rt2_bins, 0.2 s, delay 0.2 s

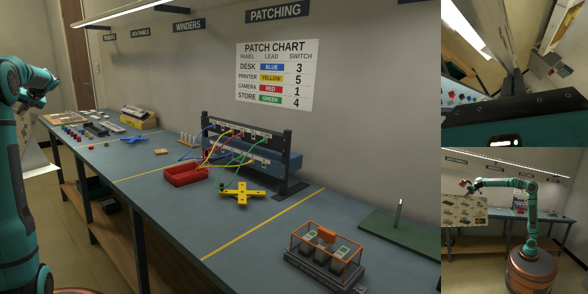R 695 422 1041, 4 74 -67, -72 48 50, 3. Base. Camera -508 -619 1284, 95 7 -31, 7 -100 0

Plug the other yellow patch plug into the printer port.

0 123 93 145 127 128 125 255 128 128 128
